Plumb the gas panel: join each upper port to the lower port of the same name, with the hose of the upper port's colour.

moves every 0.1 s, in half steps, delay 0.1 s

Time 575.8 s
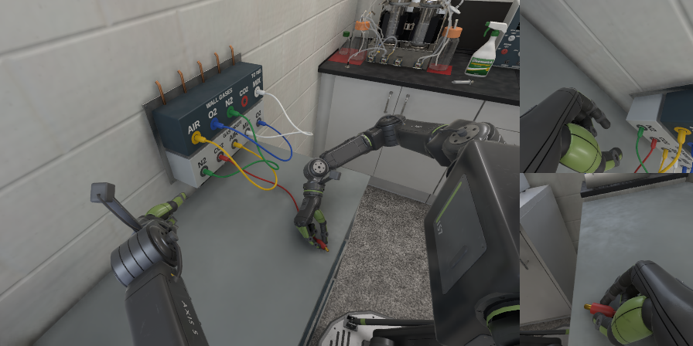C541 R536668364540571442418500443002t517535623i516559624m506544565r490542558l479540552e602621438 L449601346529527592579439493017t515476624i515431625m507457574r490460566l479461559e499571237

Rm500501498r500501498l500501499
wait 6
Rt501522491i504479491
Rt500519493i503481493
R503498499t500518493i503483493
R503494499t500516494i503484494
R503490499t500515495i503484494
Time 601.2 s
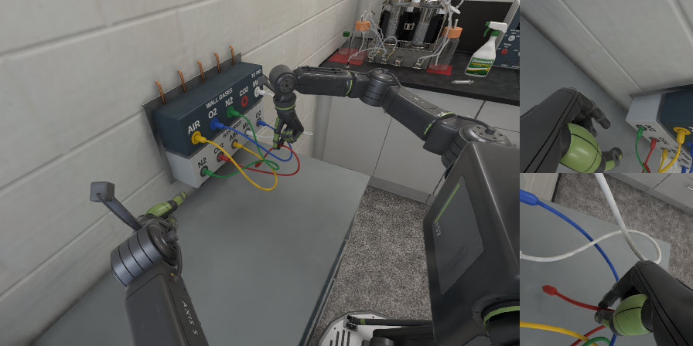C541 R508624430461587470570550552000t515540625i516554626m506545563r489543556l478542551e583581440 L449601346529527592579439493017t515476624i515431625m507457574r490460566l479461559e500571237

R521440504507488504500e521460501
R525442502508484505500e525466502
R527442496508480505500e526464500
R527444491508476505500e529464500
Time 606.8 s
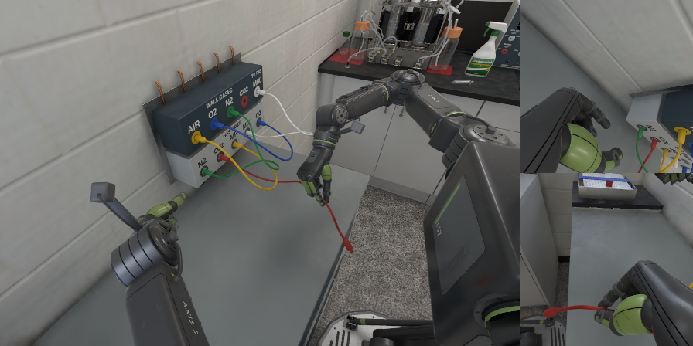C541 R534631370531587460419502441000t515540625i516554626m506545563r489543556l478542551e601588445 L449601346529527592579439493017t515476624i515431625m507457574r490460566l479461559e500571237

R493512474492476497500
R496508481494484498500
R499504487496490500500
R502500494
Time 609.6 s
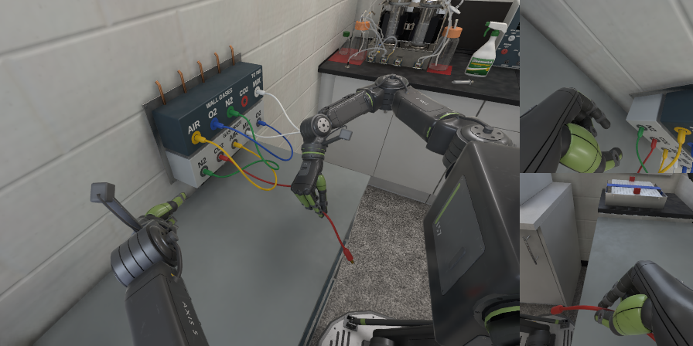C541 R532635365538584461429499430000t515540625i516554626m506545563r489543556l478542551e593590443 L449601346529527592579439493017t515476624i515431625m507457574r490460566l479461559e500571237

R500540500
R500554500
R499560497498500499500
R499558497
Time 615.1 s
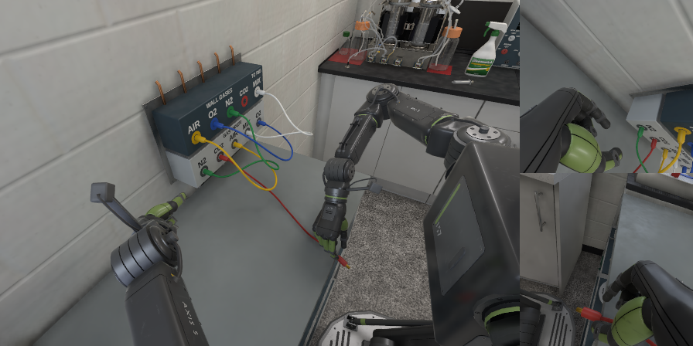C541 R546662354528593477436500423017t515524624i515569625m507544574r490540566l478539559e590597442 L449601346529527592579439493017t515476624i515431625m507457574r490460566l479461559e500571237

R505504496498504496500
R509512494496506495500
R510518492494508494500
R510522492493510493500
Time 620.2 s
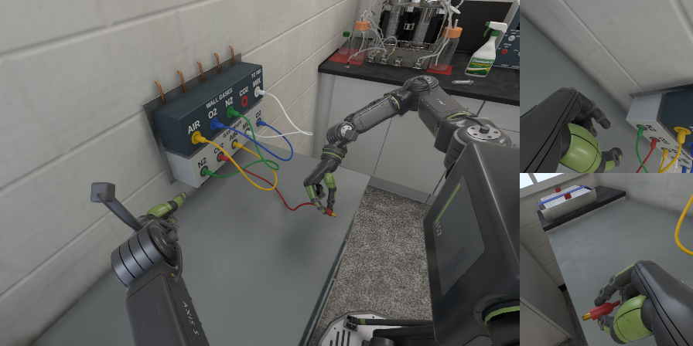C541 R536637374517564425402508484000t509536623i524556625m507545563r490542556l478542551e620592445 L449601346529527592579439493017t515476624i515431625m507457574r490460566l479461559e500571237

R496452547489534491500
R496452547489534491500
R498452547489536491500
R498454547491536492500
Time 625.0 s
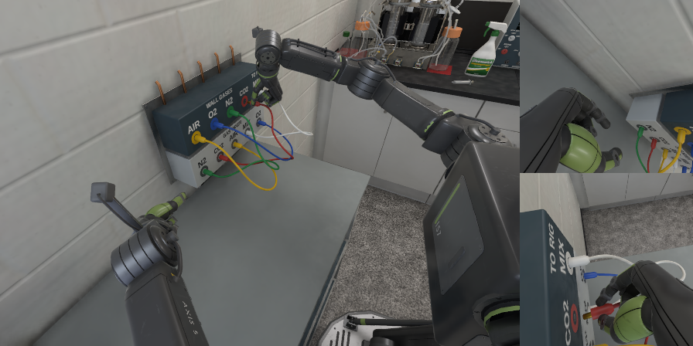C541 R490600455442579519578547543000t509536623i519558626m507545563r490543556l478542551e570575433 L449601346529527592579439493017t515476624i515431625m507457574r490460566l479461559e500571237

R491496503497516493500
R495498504499510494500t504521492
R499498502499504497500
Rt501521492i504477490
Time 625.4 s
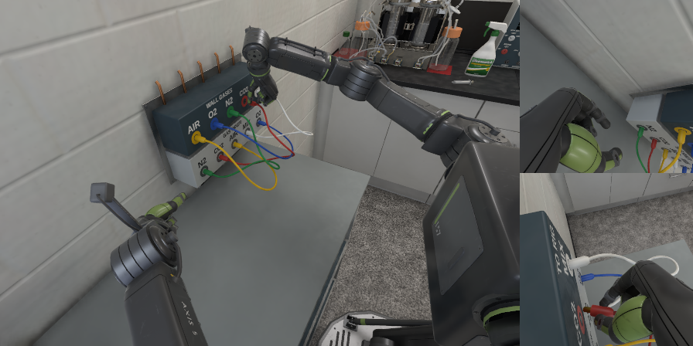C541 R488600456448582523584543534002t513534624i516558626m507545562r490543556l478542551e563573427 L448601346529527592579439493017t515476624i515431625m507457574r490460566l479461559e500571237

hold
Rt501521493
R501498498
hold
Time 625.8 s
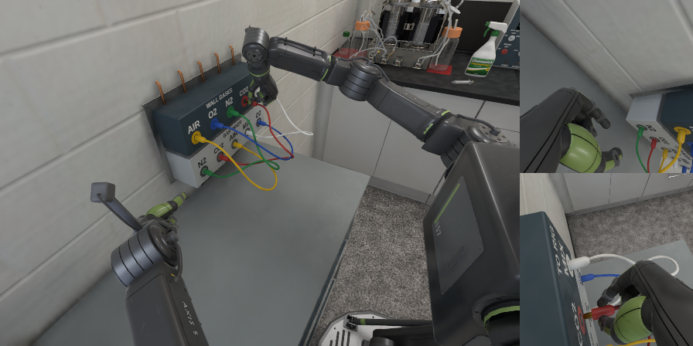C541 R488600457448582523584543534000t507536623i519556626m507545562r490543556l478542551e563573427 L449601346529527592579439493017t515476624i515431625m507457574r490460566l479461559e500571237

hold
Rt509519493i500481491
hold
hold
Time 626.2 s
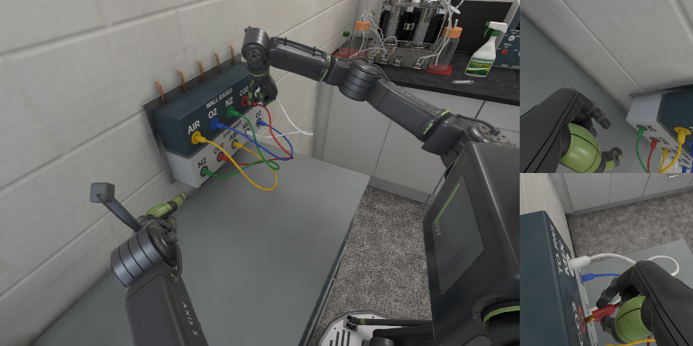C541 R488600457448582523584543534000t505537622i522554625m507545562r490543556l478542551e563573427 L449601346529527592579439493017t515476624i515431625m507457574r490460566l479461559e500571237

Ri498483492
Rt509512496i498490495
Rt507507498
Rt505491506i496510506m500499512r500497510l501497509
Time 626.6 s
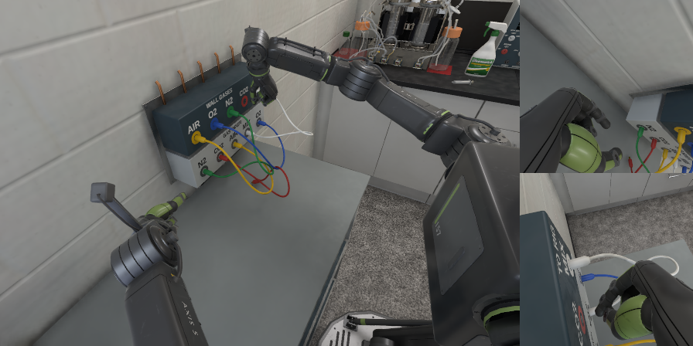C541 R488600457448582523584543534000t508549619i518543620m507545562r490543556l478542551e563573427 L449601346529527592579439493017t515476624i515431625m507457574r490460566l479461559e500571237

Rt507492506
Rt507494505i499507504
Rt508499501i500501500l500500501
Rt508505499i501495498m500500497r500500497l501500498
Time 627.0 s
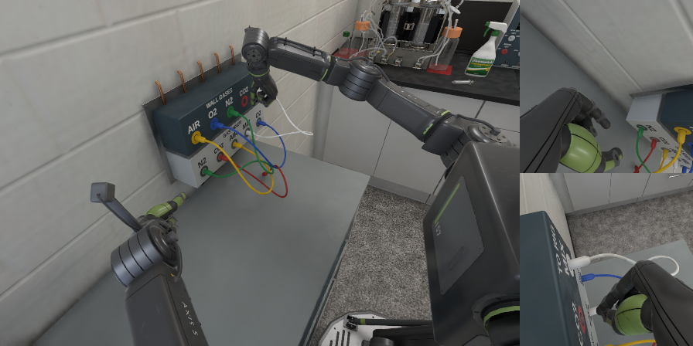C541 R488600457448582523584543534000t508547622i518546624m507544574r490540566l479539560e563573427 L449601346529527592579439493017t515476624i515431625m507457574r490460566l479461559e500571237

Rt507498501i500501501
Rm500500497l501500497
Ri500502501m500500497r500501498
Rt506498501i501502501
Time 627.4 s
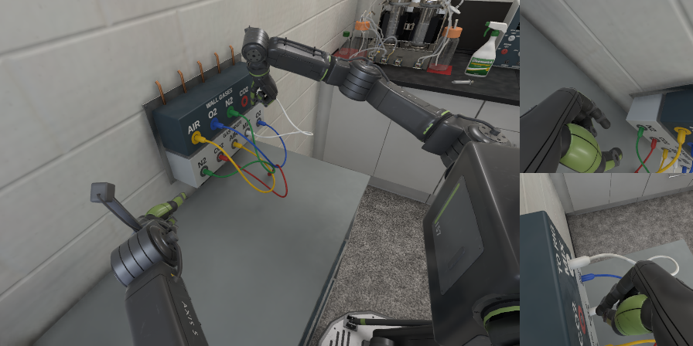C541 R488600457448582523584543534000t508547622i518545624m507544571r490540563l479539557e563573427 L449601346529527592579439493017t515476624i515431625m507457574r490460566l479461559e500571237

R505496496499498502500t506495501i501505502l500501500
R511494490499494502500t505487502i499514503m500500502r500500502l500500501
R524494482497486501500t504479502i500522503m500500505r500499503l500500502
R535492472496478502500t504478502i500524502m499500505
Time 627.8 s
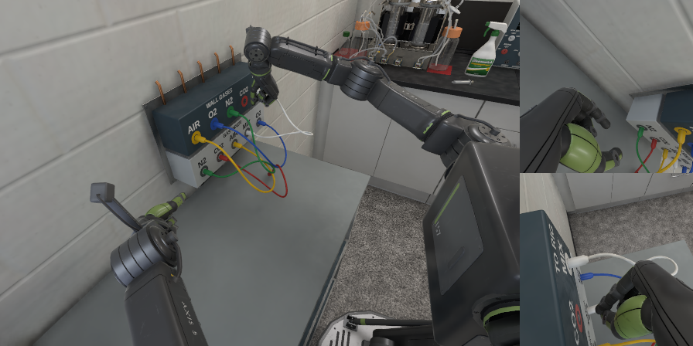C541 R490600454446582519581544538000t512536623i518556627m507544571r490540564l479539557e566573430 L448601346529527592579439493017t515476624i515431625m507457574r490460566l479461559e500571237

R544492462493472503500t501487500i498514499r500500502l500500502e554506535
R549498450492468505500t501495500i498506499m500500501e561498535
R550508437488466507500e568504534
R548520429486466507500r500500501e561520530
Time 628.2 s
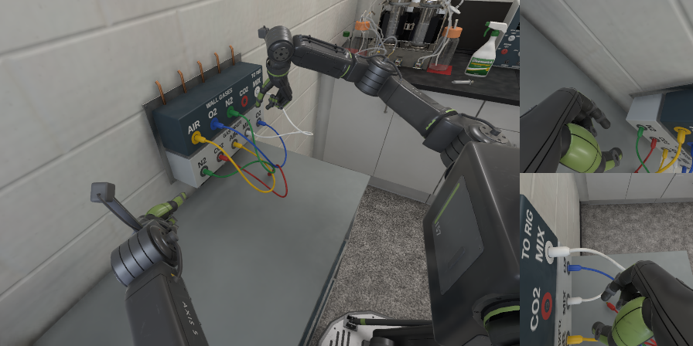C541 R498599445441581505571548551018t513524623i517570626m506544574r490540565l478539559e576574436 L449601346529527592579439493017t515476624i515431625m507457574r490460566l479461559e500571237

R544532424486468507500t501501501i499500500e553528525
R538542422486470507500e551530521
R535554423487476506500t501501501i498499500e542526515
R532562428490482505500i499499499e533530512
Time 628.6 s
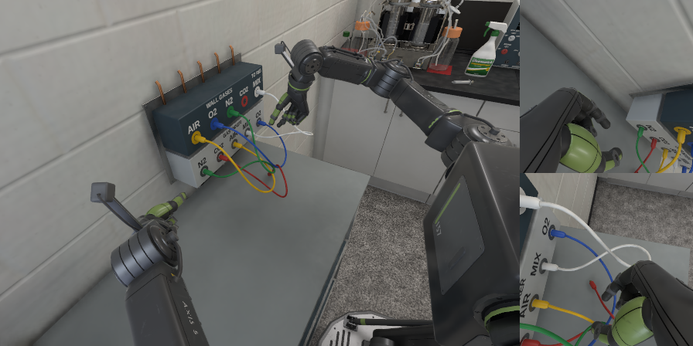C541 R507607429438577483555558560018t514524624i516570626m506544574r490540566l478539559e589579442 L449601346529527592579439493017t515476624i515431625m507457574r490460566l479461559e500571237

R525558442493488503500e525526509
R517540463496494502500t501500500
R511528476
R509524479
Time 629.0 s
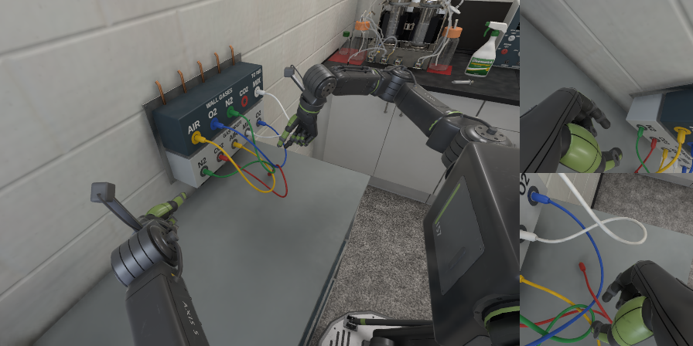C541 R512618417437574476549562561017t515525625i515568625m506544574r490540566l478539559e595584444 L449601346529527592579439493017t515476624i515431625m507457574r490460566l479461559e500571237

R509526479498500499500e497516501
R507524478498498499500e488548500 Le499502502
R507526478e480586494
R512534474499498502500e475610484
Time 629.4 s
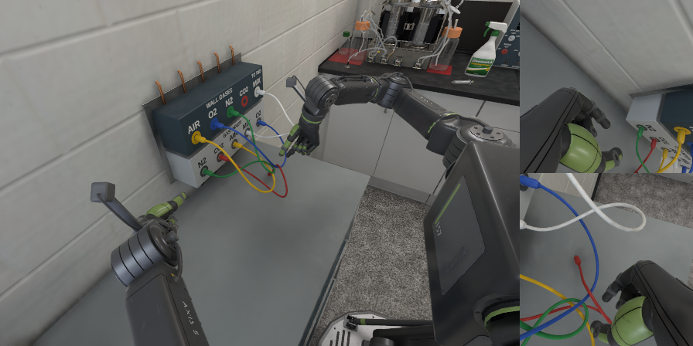C541 R513624413438574475549562561017t515525625i515569625m506544574r490540566l479539559e592594443 L449601346529527592579439493017t515476624i515431625m507457574r490460566l479461559e500571237

R514542471499500502500e479610477
R514542471497500501500e486596474
R511532476e491570477
R508520484e495542485
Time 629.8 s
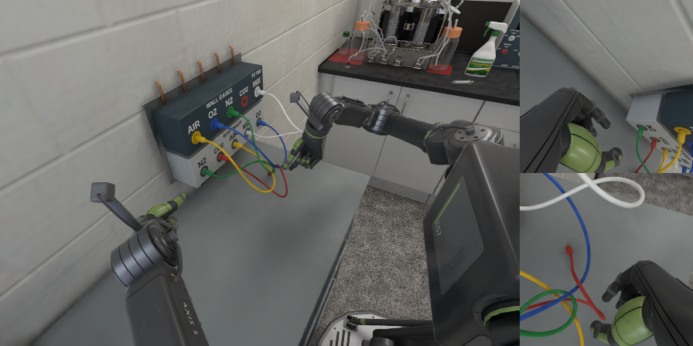C541 R515633407438574473548563561017t515524625i515569625m506544574r490540566l479539559e590614438 L449601346529527592579439493017t515476624i515431625m507457574r490460566l479461559e500571237

hold
R502500497
hold
hold
R500502500
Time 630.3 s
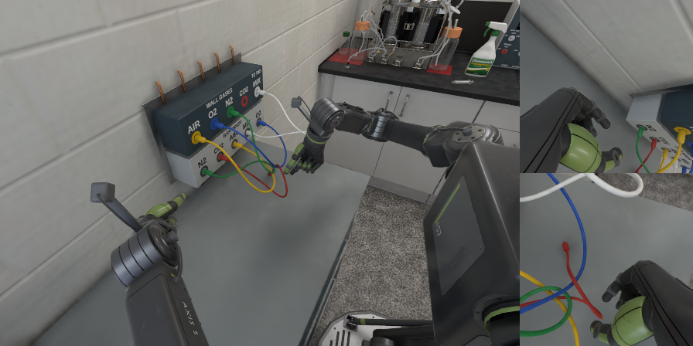C541 R516634406438574473549563561017t515524625i515569625m506544574r490540566l479539559e589616438 L449601346529527592579439493017t515476624i515431625m507457574r490460566l479461559e500571237

R497508501
R493514500
R489520498
R485526497
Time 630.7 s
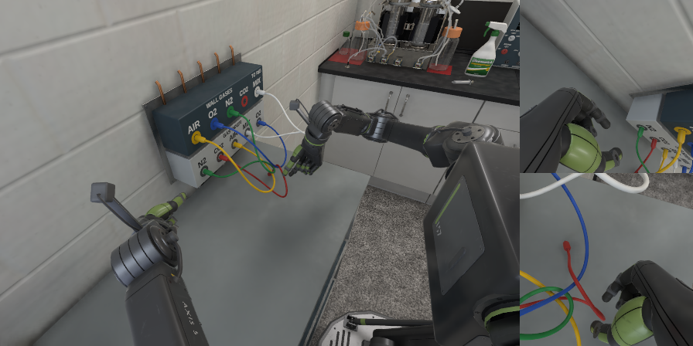C541 R514637407438574473548563561017t515524625i515569625m506544574r490540566l479539559e589617437 L449601346529527592579439493017t515476624i515431625m507457574r490460566l479461559e500571237

R482526495
R483524494
R485518493
R492512495
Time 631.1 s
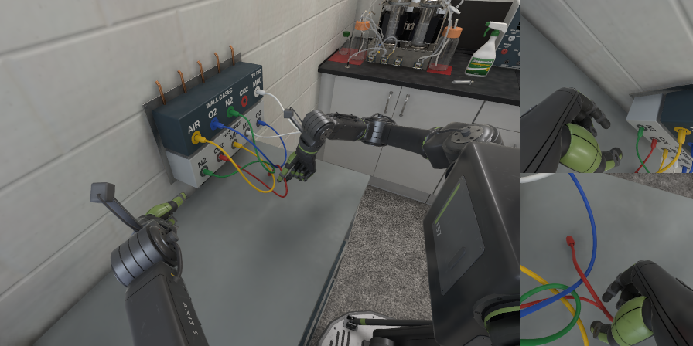C541 R510643406438574473549563561017t515524625i515569625m506544574r490540566l479539559e587620435 L449601346529527592579439493017t515476624i515431625m507457574r490460566l479461559e500571237

R496506495
hold
R500498500
hold
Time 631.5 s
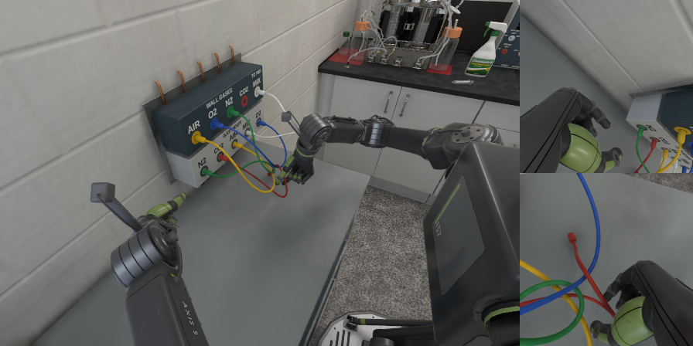C541 R509644405438574473549563561017t515524625i515569625m506544574r490540566l479539559e587621435 L449601346529527592579439493017t515476624i515431625m507457574r490460566l479461559e500571237

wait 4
R503496499
hold
hold
R501498498
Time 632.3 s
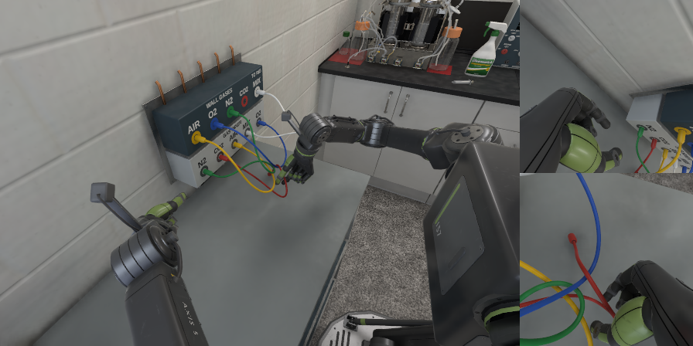C541 R509644405438574473548563561017t515524625i515569625m506544574r490540566l479539559e587621435 L449601346529527592579439493017t515476624i515431625m507457574r490460566l479461559e500571237

hold
Rt500506500i500497501
hold
Rt500506500i500495500
Rt500505500i500493500
Rt500505500i501493500
